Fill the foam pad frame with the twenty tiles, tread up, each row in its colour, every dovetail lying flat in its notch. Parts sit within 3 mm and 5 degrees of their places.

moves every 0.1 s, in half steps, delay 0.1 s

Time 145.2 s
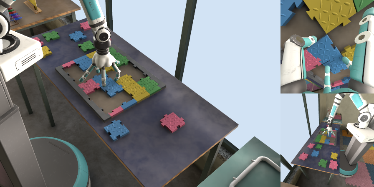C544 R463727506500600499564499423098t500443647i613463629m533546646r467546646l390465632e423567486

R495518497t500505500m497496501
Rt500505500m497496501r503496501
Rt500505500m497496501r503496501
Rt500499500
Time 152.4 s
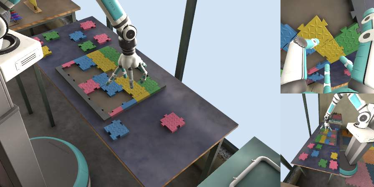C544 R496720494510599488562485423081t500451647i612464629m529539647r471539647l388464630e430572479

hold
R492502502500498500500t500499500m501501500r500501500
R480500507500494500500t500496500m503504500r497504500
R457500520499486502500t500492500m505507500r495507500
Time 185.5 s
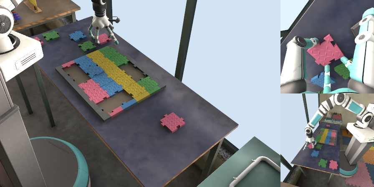C544 R450731601500600500418500443087t500449647i612464630m531542647r470542646l388464630e408593531

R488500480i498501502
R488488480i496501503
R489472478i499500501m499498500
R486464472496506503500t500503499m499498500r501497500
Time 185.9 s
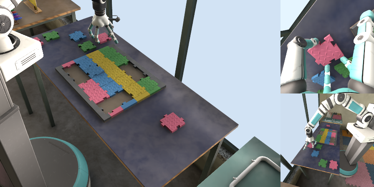C544 R450730601500600500418500443085t500450647i610464632m530541647r470541647l390464632e407591530

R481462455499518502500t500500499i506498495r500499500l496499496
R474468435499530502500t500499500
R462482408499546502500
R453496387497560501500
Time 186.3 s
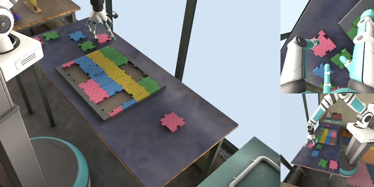C544 R448720596500600501413501451081t500452646i610464631m529539647r471539647l390464632e405581525

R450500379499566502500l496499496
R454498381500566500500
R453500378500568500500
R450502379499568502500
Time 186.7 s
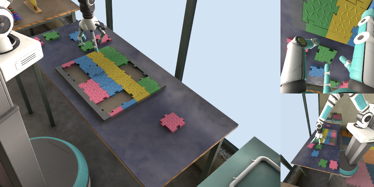C544 R437719570500600501400500499081t500451647i612464630m529539647r471539647l389464631e401568515

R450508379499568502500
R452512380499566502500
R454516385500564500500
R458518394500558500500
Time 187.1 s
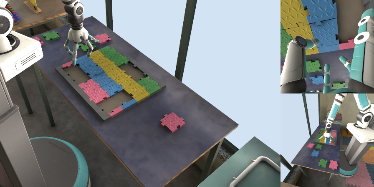C544 R426720544500600501412500548081t500451647i612464630m529539647r471539647l389464631e399561506

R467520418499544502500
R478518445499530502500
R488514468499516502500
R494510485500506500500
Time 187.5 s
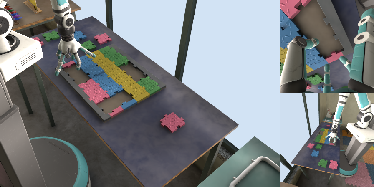C544 R419724527500600500434500575081t500451647i612464630m529539647r471539647l389464631e400560503

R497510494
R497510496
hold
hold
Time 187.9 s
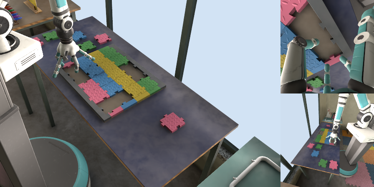C544 R418726525501600500436500577081t500451647i612463630m529539647r471539647l389464631e402561504

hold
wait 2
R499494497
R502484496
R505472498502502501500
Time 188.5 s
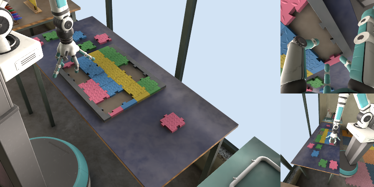C544 R418725525501600500436500577081t500451647i612463630m529539647r471539647l389464631e401561504

R513466501504504502500
R535470508504510505500
R558478516508516507500
R582494525512522507500
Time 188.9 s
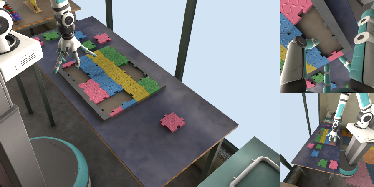C544 R422719526500600501439499579081t500451647i612463630m529539647r471539647l389464631e399556498

R594510529514526508500
R585518524513522509500
R564518517511516509500
R536516509507510504500
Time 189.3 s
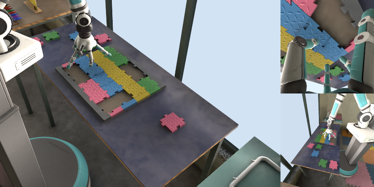C544 R440719533495599510454489588081t500451647i612464630m529539647r471539647l389464631e408561496

R515514502
R501514498503502499500
R497516496
R497516496
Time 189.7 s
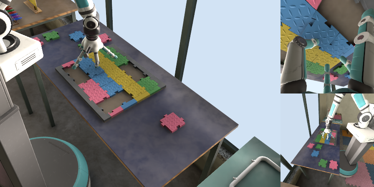C544 R446722535494599513458485590081t500451647i612463630m529539647r471539647l389464631e413564496

R497512496
R499508497
R501504498
R498504499
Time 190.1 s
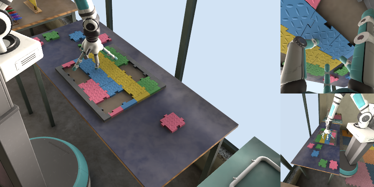C544 R446724535494599513459485590081t500451647i612463630m529539647r471539647l389464631e414565497

R496504500
R494504499
R493504496
hold
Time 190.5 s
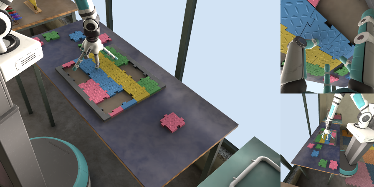C544 R446724535494599513458485590081t500451647i612463630m529539647r471539647l389464631e414566498

R494504494
R495504493
R496504491
R499506493
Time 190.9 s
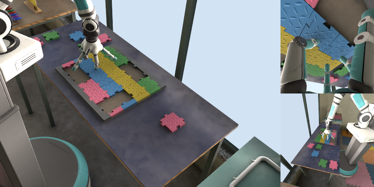C544 R445725535494599513458485590081t500451647i612463630m529539647r471539647l389464631e414566498

R502508496
R499508497
R497508496
R497504496
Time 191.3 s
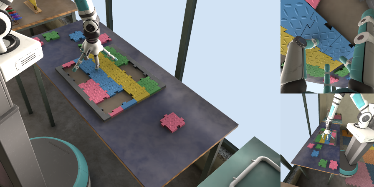C544 R446726535494599513458485590081t500451647i612463630m529539647r471539647l389464631e415566498

R497496496
R497484496
R497474496
R497476496
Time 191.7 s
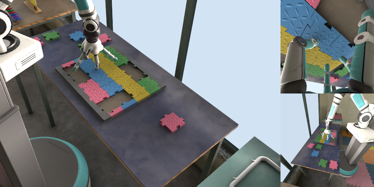C544 R446724535494599513459485590081t500451647i612463630m529539647r471539647l389464631e414565497

R497482496
hold
R497498496
hold
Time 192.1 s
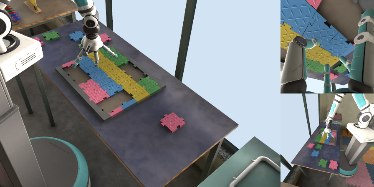C544 R446720535494599514459485590081t500451647i612463630m529539647r471539647l389464631e412562495

hold
R498502504500494500500t500498500m501501500r499502500
R498502515500486500500t500495500m503504500r497505500
R500500541503468499500t500492500m505507500r495507500
R504500568505448496500
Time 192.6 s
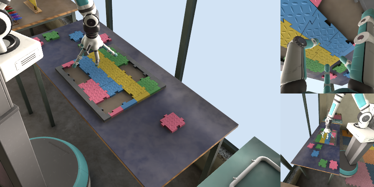C544 R445720536493599513454486588084t500449647i612463630m529540647r470541647l389464631e411563496

R505500594504430493500
R505498610502416492500
R506498618502410492500
R507500620502410492500
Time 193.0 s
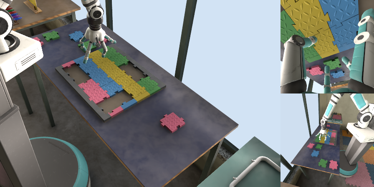C544 R447719556492599510418487555097t500443647i612463630m533546647r467546647l389464631e410567505

R507504620501410489500
R506508618500410488500
R504512612498414487500
R502516599497424489500
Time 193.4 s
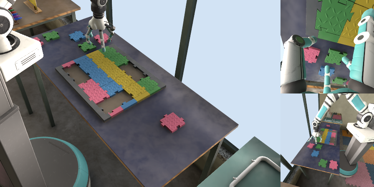C544 R449720582494600504401494490098t500443647i612463630m534546647r466546647l389464631e408577519

R498520570497442494500
R496522541497460496500
R498516517499478497500
R495514497498492499500
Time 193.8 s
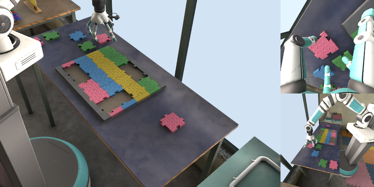C544 R449724599499600499415499447098t500443647i612463630m534546647r466546647l389464631e407588529

R493514487
R491518484
R490516481
hold
